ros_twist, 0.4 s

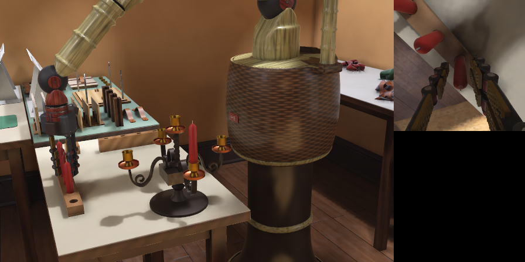R 775 -34 837, 0 0 -100, -74 67 0, 37. Base. Camera 958 1289 1378, -41 -86 -32, -90 44 -3

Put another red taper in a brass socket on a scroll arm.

twist: {linear: {x: -0.001, y: 0.001, z: -0.001}, angular: {x: 0.00, y: 0.00, z: 0.00}}
gripper: {position: 0.000}
cmd_vel: {linear: {x: 0.000, y: 0.000}, angular: {z: 0.000}}
